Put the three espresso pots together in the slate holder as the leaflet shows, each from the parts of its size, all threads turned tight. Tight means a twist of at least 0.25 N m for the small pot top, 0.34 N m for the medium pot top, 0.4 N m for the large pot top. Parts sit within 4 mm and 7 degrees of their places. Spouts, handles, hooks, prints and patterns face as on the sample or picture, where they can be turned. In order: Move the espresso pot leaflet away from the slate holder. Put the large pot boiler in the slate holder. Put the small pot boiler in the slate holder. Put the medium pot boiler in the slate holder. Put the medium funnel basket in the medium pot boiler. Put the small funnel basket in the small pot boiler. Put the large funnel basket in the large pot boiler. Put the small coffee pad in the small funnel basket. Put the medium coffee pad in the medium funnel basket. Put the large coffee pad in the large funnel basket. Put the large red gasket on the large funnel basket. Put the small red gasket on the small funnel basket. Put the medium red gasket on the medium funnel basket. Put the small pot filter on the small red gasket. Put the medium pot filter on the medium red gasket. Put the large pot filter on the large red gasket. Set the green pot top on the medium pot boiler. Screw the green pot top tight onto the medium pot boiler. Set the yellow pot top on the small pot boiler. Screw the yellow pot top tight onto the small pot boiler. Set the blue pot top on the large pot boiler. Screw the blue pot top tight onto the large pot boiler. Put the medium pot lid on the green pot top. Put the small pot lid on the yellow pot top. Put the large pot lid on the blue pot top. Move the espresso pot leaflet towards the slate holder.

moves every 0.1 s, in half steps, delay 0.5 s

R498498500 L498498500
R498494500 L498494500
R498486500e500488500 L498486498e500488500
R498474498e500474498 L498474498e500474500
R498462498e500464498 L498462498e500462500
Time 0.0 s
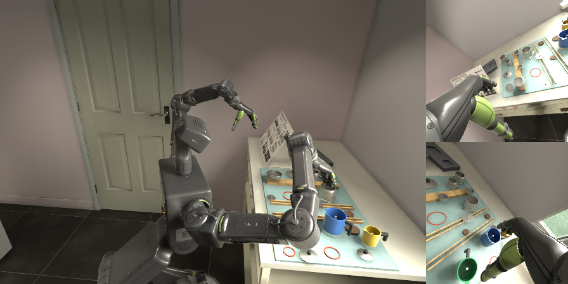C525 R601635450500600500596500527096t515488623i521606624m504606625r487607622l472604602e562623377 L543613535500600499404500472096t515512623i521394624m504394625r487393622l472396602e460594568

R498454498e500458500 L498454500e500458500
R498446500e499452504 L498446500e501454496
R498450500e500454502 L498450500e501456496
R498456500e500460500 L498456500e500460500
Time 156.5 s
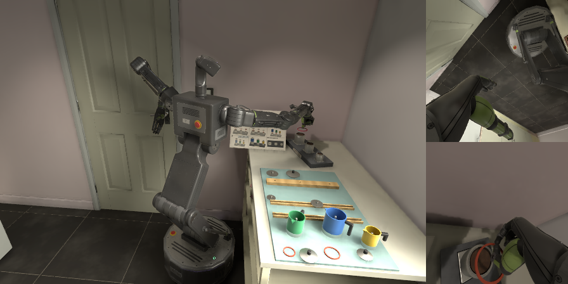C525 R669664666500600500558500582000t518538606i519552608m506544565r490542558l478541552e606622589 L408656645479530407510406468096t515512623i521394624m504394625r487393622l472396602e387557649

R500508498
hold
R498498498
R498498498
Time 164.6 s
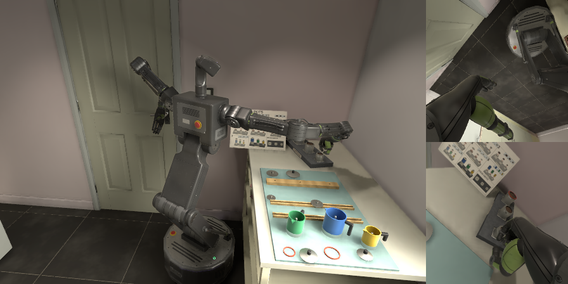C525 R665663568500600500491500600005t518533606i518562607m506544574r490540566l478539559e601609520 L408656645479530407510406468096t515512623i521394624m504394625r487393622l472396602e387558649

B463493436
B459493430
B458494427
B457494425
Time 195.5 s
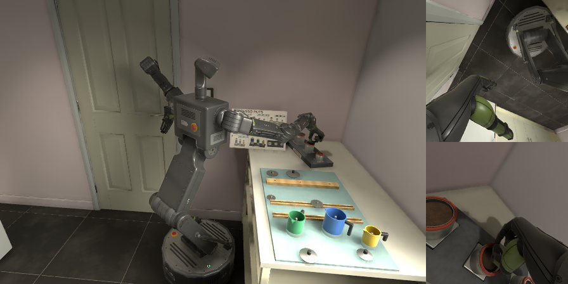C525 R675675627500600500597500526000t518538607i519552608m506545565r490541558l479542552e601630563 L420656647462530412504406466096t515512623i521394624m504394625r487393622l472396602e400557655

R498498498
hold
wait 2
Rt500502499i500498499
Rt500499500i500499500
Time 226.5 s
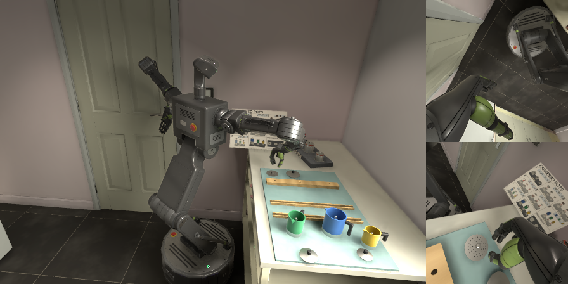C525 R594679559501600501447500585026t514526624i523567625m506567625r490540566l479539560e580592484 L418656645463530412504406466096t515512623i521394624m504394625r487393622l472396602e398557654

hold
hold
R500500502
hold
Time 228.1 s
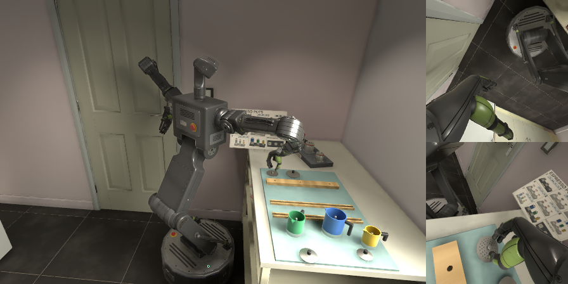C525 R592683557500600500443500582026t514526624i523567625m506567625r490540566l479539560e581595484 L418656645463530412504406466096t515512623i521394624m504394625r487393622l472396602e398557654

R500500500t500503500i500495500m500495500
Rt500503500i501500500m500495500
Rt500503500i500501500m500495500
Rt500503500m500495500
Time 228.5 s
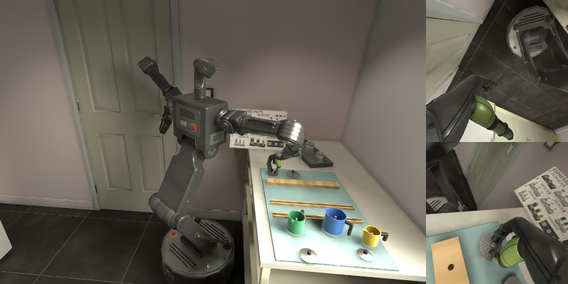C525 R592688557500600500442500582016t515531624i523562625m506562625r490540566l479539559e582597485 L418656645463530412504406466096t515512623i521394624m504394625r487393622l472396602e398557654

R502498500t499504500m501500500
R502482502m500501500
R509466507500504500500t500504500
R526458520500514500500t500504500
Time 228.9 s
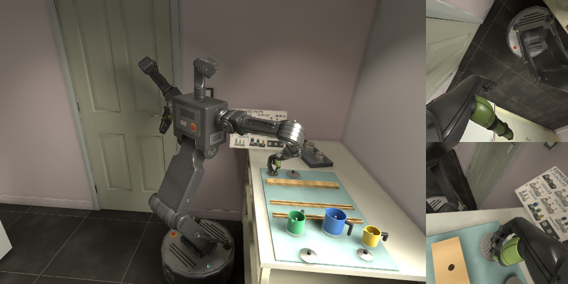C525 R592688557500600500442500582008t515534624i524559625m506555625r490540566l479539560e582597485 L418656646463530412504406466096t515512623i521394624m504394625r487393622l472396602e398557654

R543458535500522502500t500504501
R558468545500530502500t500504500
R568478551500534500500t500503499i500496499m500496499r500500499l500500499
R572480552500536500500t501507497i499493499m500494498r500500497l500500497
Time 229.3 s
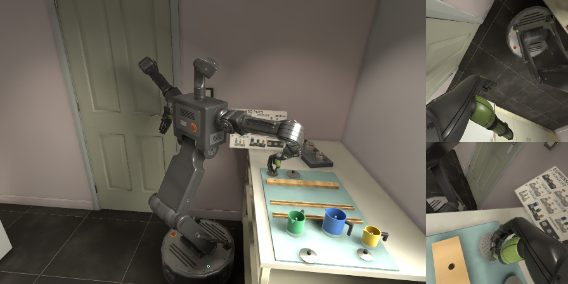C525 R593686557500600500443500582005t515538624i524561626m506554626r490540566l479539560e581595484 L418656645463530412504406466096t515512623i521394624m504394625r487393622l472396602e398557654

R573480554500536500500t501509496i499493498m500493497l501500497
R570480552500536500500i499495498r500500497
R568480553500536500500t500501500i501500500m500498499r500500497l501501498
R570480552500538498500i500501500l500500498
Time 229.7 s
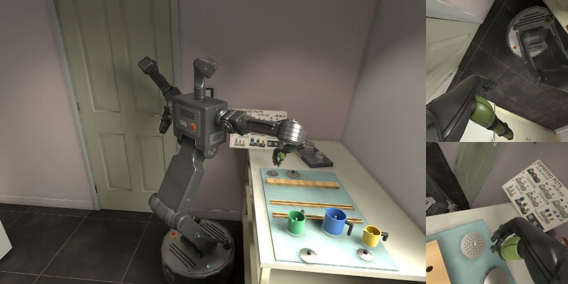C525 R603678565500600500459500591000t515542625i524560626m506555626r490540566l479539560e584601486 L418656645463530412504406466096t515512623i521394624m504394625r487393622l472396602e398557654

R570480552500538498500r499500497l500500498
R570480552500536500500r499501498l500500498
R569480555500536500500l500501499
R569480555500536498500r500501500
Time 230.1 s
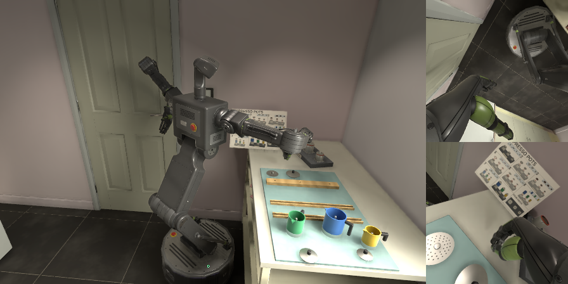C525 R619674576499600500485500599000t516545623i523555624m507552625r491540563l479539557e589614492 L418656646463530412504406466096t515512623i521394624m504394625r487393622l472396602e398557654

R568480553500536498500
R570480552500536498500
R570482552500536498500
R568484551500536500500
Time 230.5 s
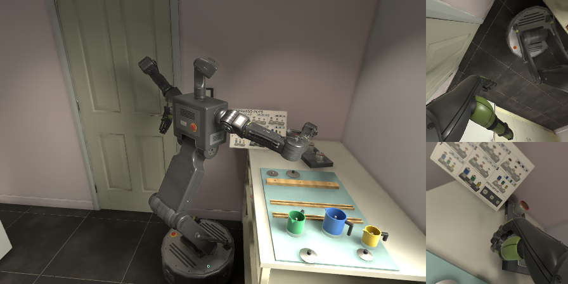C525 R635670588499600500514500599000t516544624i523556624m507552625r490541560l479540554e594626503 L418656646463530412504406466096t515512623i521394624m504394625r487393622l472396602e398557654

R568484551500536500500
R566486549498534498500l500499501
R560488545498530498500
R545492534500524498500
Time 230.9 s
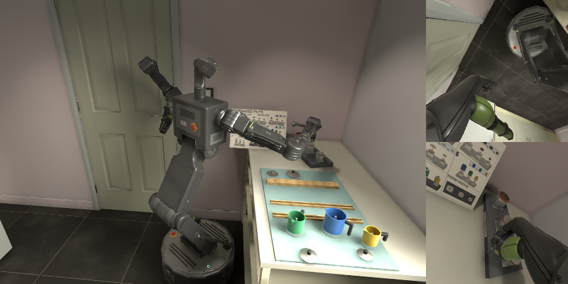C525 R651666600499600500540500591000t516544624i523556624m507552625r490541560l479541554e600631520 L418656646463530412504406466096t515512623i521394624m504394625r487393622l472396602e398557654

R530496522500516498500
R515498507500508498500
hold
hold
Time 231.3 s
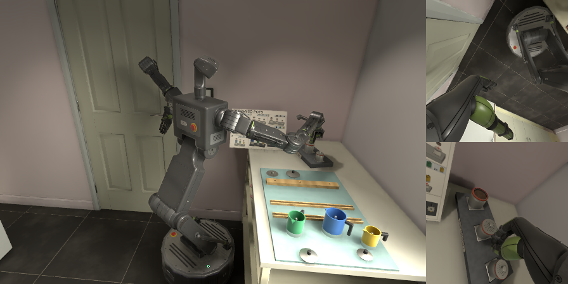C525 R666663611499600500563501578000t516544624i523556624m507552625r490541560l478540555e603629539 L418656646463530412504406466096t515512623i521394624m504394625r487393622l472396602e398557654

hold
hold
hold
hold
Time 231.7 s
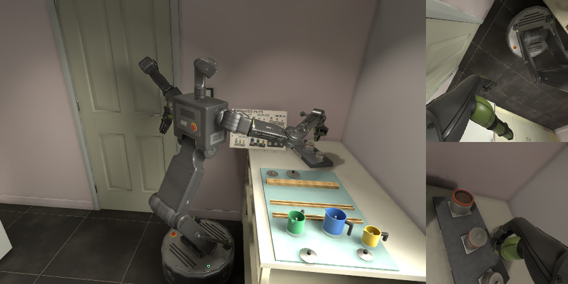C525 R672662615499600500571501571000t516544624i523556624m507552625r490541560l478540555e604628545 L418656646463530412504406466096t515512623i521394624m504394625r487393622l472396602e398557654

R498496498
hold
hold
hold
R498498498 B502501505
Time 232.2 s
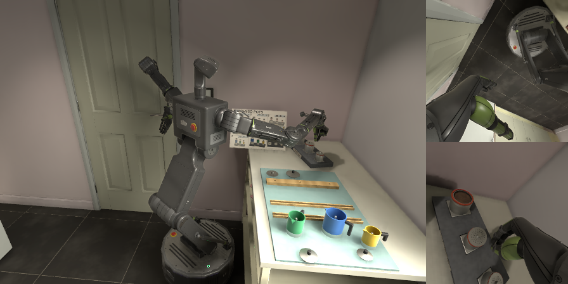C525 R672662615499600500571501571000t516544624i523556624m507552625r490541560l478540555e604628545 L418656646463530412504406466096t515512623i521394624m504394625r487393622l472396602e398557654

B507505519
B513510537
B517513549
B518513550
B515511541
B508507524
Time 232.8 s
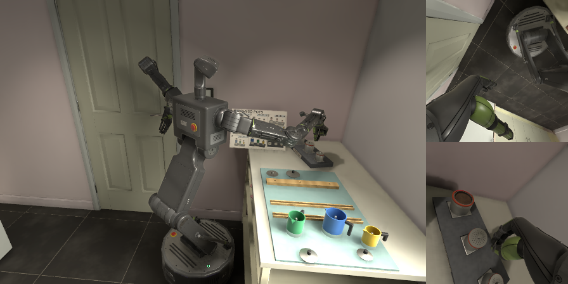C525 R671662620499600500569500572000t516544624i523556624m507552625r490541560l478540555e605628549 L417656645465530411505406466096t515512623i521394624m504394625r487393622l472396602e397557653

hold
hold
hold
hold
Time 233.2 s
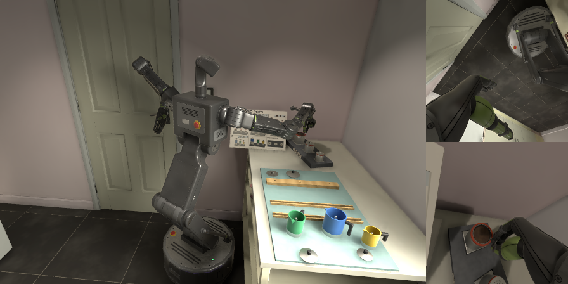C525 R663663658499600499558501581000t516544624i523556624m507552625r490541560l478540555e608628576 L408656646478529407510406468096t515512623i521394624m504394625r487393622l472396602e387557649

hold
hold
hold
hold
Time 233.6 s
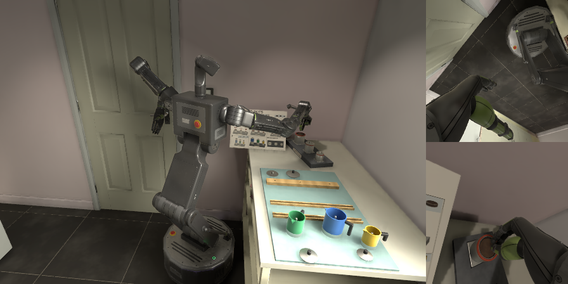C525 R662662658500600500557500582000t516544624i523556624m507552625r490541560l478540555e608628577 L407656643479530407510406467096t515512623i521394624m504394625r487393622l472396602e386557648

hold
hold
R501482492500502500500
R500470482500508498500
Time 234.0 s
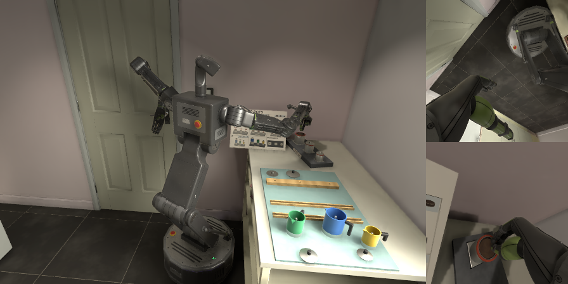C525 R662662660499600500557501582000t516544624i523556624m507552625r490541560l478540555e608628578 L407656645479529407510406468096t515512623i521394624m504394625r487393622l472396602e386557649

R502476460502516498500
R504492436500524500500
R508498420500532500500
R510502415500536502500
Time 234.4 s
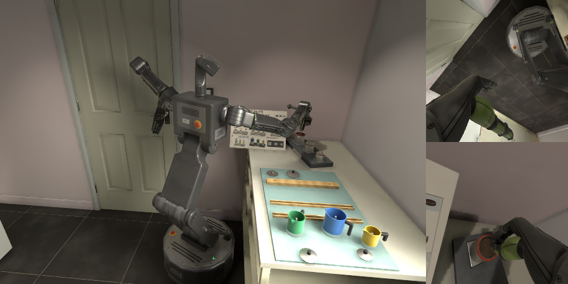C525 R662661659499600500557501582000t516544624i523556624m507552625r490541560l478540555e608628577 L407656644479530407510406468096t515512623i521394624m504394625r487393622l472396602e386557649

R511504413500536502500
R509504412500536500500
R507502412500536500500
R507502412500536502500
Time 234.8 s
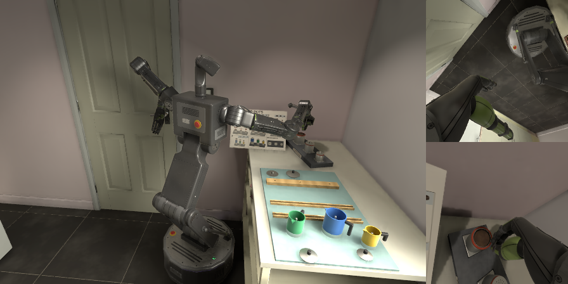C525 R663658647501600500571499570000t516544624i523556624m507552625r490541560l478540555e609628565 L407656644479530407510406468096t515512623i521394624m504394625r487393622l472396602e386557649

R509504412500536502500
R509504412500536500500
R509504412500536500500
R509502412498536502500
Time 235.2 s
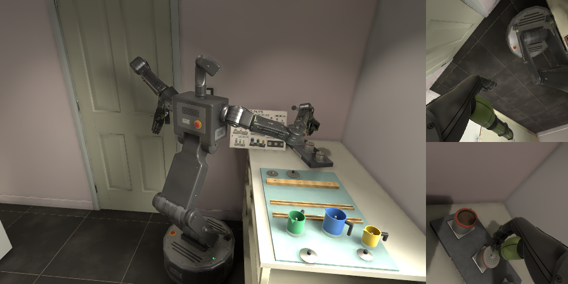C525 R665660627501600500588499548000t516544624i523556624m507552625r490541560l478540555e609627549 L407656644479530407510406468096t515512623i521394624m504394625r487393622l472396602e386557649

R507504412498536502500
R506504414500536500500
R508504414500536500500
R508504414500536502500
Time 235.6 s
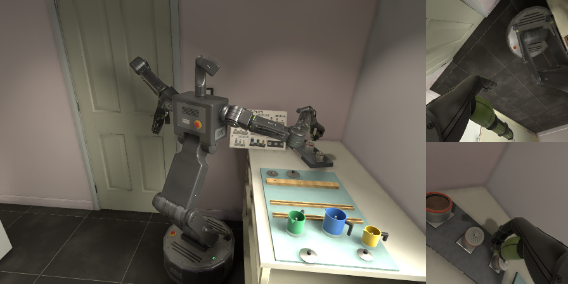C525 R667661608501600501598499522000t516544624i523556624m507552625r490541560l478540555e606623535 L407656644479530407510406468096t515512623i521394624m504394625r487393622l472396602e386557649

R509510412500536502500
R509514412498536500500
R508520414498536500500
R508526416500536502500
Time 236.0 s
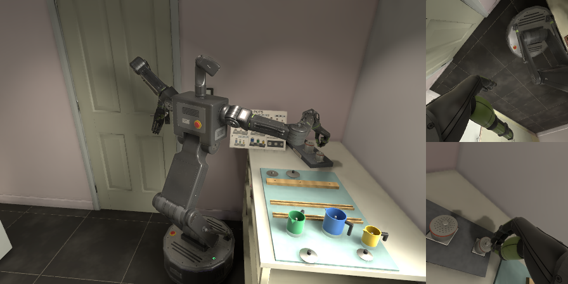C525 R669662589501600501600499494000t516544624i523556624m507552625r490541560l478540555e603614524 L407656644479530407510406468096t515512623i521394624m504394625r487393622l472396602e386557649

R508528418500534502500
R507528424500532500500
R505522444500524500500
R504514462498516500500
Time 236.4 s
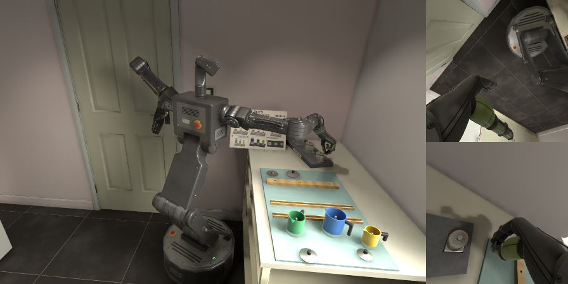C525 R671665569500600500594500467000t516544624i523556624m507552625r490541560l478540555e600604518 L407656644479530407510406468096t515512623i521394624m504394625r487393622l472396602e386557649

R502506482498508500500
hold
hold
hold
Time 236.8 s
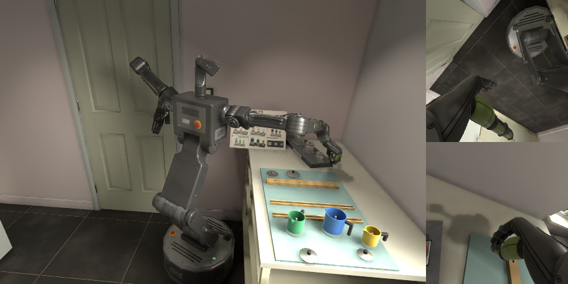C525 R673671553500600501584501446000t516544624i523556624m507552625r490541560l478540555e598600516 L407656644479530407510406468096t515512623i521394624m504394625r487393622l472396602e386557649

hold
hold
R498496504
hold
R500498504
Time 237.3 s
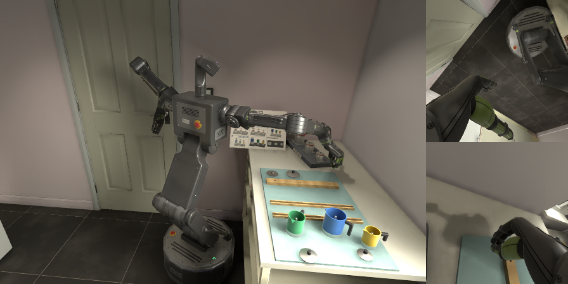C525 R673672551500600500582500443000t516544624i523556624m507552625r490541560l478540555e598600516 L407656644479530407510406468096t515512623i521394624m504394625r487393622l472396602e386557649

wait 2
R498508498512500497500e493488491
R496520496525500492500e485474485
R496524496529502491500e483470484
R496526496529500493500e485476486
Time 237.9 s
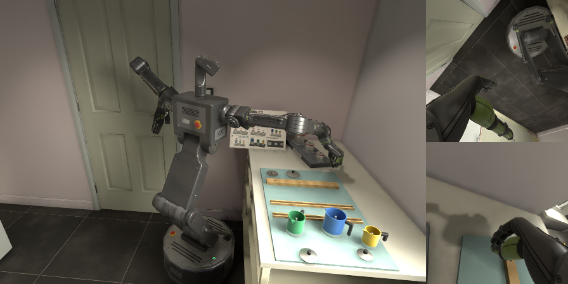C525 R673672551500600500582500443000t516544624i523556624m507552625r490541560l478540555e598600516 L407656644479530407510406468096t515512623i521394624m504394625r487393622l472396602e386557649

R496524498531500493500
R498524498529500493500
R498524498517500496500
R498520500
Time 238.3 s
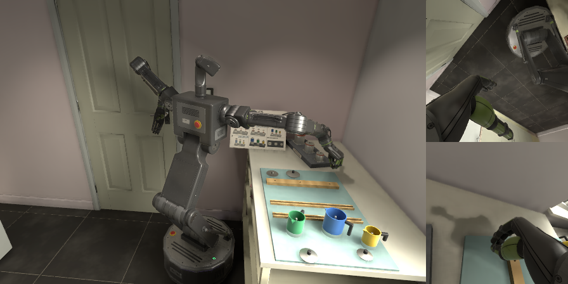C525 R673676551504599512582504443000t516544624i523556624m507552625r490541560l478540555e596596514 L407656644479530407510406468096t515512623i521394624m504394625r487393622l472396602e386557649

R498516502
R500512502
hold
hold
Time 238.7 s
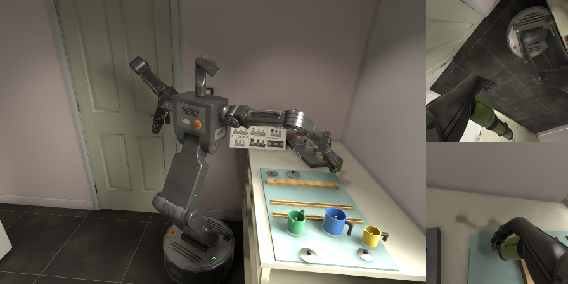C525 R673681551509594533583511445000t516544624i523556624m507552625r490541560l478540555e594594512 L407656644479530407510406468096t515512623i521394624m504394625r487393622l472396602e386557649

hold
hold
Rt499501499
Rt499497500i500502501m500502500r500500502l501500501
